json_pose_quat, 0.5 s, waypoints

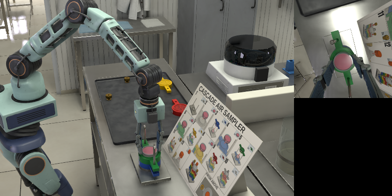R 264 -529 98, 0 1 -100, 93 -37 0, 56. Base. Camera -413 -1474 910, 51 72 -47, 81 -58 -1
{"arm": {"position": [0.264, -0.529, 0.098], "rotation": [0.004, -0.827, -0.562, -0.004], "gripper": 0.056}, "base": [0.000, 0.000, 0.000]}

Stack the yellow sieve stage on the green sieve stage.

{"arm": {"position": [0.264, -0.529, 0.100], "gripper": 0.070}}
